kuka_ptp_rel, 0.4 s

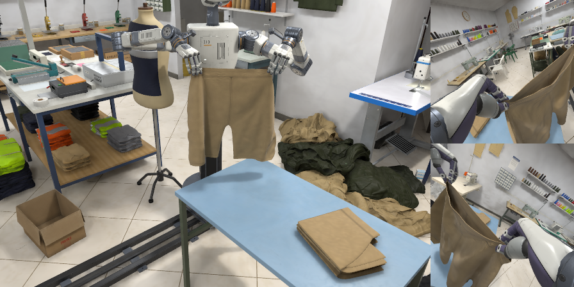R joints 104 58 -86 113 -100 51 -141, 569 -140 1291, 20 27 -94, 86 42 30, 0, tips 16 40 126, 23 53 127, 4 48 125, -13 47 122, -28 49 110. L joints 60 47 -28 103 78 -74 21, 596 195 1289, 12 -42 -90, -88 37 -29, 0, tips 16 -39 124, 22 -51 126, 6 -50 127, -13 -47 122, -28 -49 109. Torso joints 826. Base. Camera 2117 -286 1725, -88 13 -46, 14 99 0

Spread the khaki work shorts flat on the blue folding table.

R: PTP_REL {A1 1.52, A2 -6.51, A3 0.19, A4 3.99, A5 -4.69, A6 8.20, A7 20.04}
L: PTP_REL {A1 4.93, A2 0.15, A3 -2.02, A4 -8.39, A5 3.27, A6 -7.10, A7 -12.01}
